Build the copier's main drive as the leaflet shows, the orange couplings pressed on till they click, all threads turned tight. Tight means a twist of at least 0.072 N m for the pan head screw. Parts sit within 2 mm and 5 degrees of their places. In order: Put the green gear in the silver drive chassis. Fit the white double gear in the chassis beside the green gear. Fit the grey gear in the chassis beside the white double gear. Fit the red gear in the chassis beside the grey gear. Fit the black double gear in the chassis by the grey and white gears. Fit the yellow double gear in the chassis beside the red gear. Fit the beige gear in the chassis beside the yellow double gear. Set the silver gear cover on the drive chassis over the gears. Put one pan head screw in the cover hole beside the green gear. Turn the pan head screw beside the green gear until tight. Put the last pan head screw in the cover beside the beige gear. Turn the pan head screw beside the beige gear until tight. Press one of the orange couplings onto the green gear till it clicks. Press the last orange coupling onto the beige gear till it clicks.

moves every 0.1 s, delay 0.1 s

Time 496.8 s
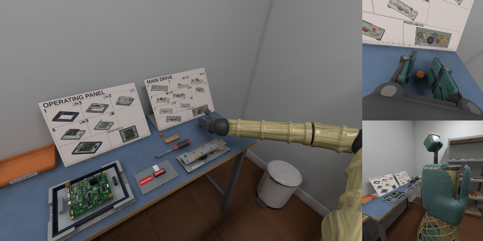C536 R534648445478549584597500525038e647590338 E480535

hold
R500495501497500499500
R500489501494500498522
R499484501490499497500e496491504
R498482501486498495500
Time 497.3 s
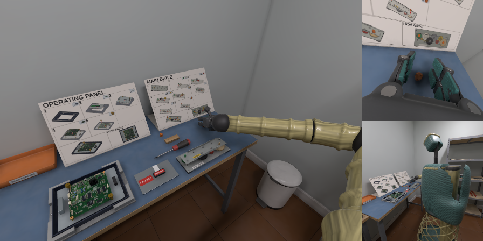C536 R535645446479555581597499525054e647588338 E480535

R498488500485494493500
R498494500487490492500
R498498499488489491500
R499498499488489491500
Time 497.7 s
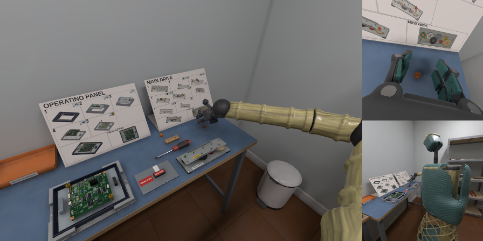C536 R534642446479572566593495536060e645583341 E480535

R499498500487489491500
R499499499487489491500
R498499499488489492500
R499499499488489492500
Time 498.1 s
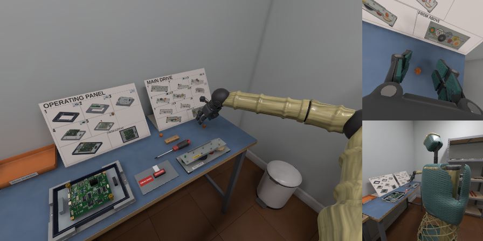C536 R534642446480586547585491553060e641578345 E480535

R499499499488489491500
R499499499488489491500e482496515
R499498499488489491500
R500499499488489491500
